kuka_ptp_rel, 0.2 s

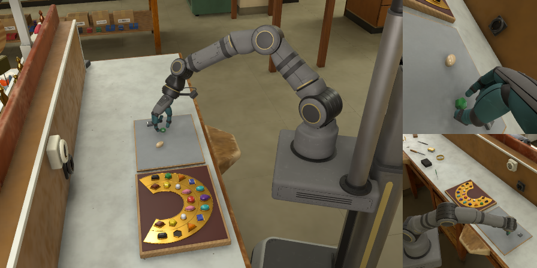R joints 32 44 28 82 21 43 -78, 582 -8 18, 0 0 -100, 63 78 0, 16, tips 12 19 105, 13 60 105, 5 37 62. Torso joints 532. Base. Camera 155 1106 808, 20 -79 -57, -97 -23 -3

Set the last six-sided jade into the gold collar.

PTP_REL {A1 -0.03, A2 0.44, A3 0.00, A4 0.07, A5 -0.01, A6 -0.43, A7 -0.25}
GRIP(16.6)
